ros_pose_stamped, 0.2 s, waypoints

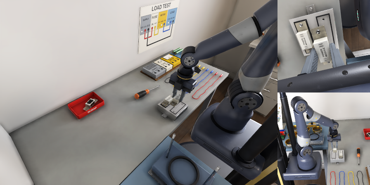R 294 123 113, 1 1 -100, -100 -6 -1, 28. Base. Camera 51 693 637, 50 -57 -65, -72 -69 5
pose: {position: {x: 0.2938, y: 0.1230, z: 0.1126}, orientation: {x: -0.728, y: 0.686, z: 0.001, w: 0.007}}
gripper: {position: 0.0284}
base: {forward: 0.0000, left: 0.0000, turn_left: 0.000}

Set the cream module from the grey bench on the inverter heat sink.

pose: {position: {x: 0.2836, y: 0.1091, z: 0.0844}, orientation: {x: -0.707, y: 0.707, z: -0.002, w: 0.003}}
gripper: {position: 0.0012}
base: {forward: 0.0001, left: 0.0000, turn_left: 0.000}
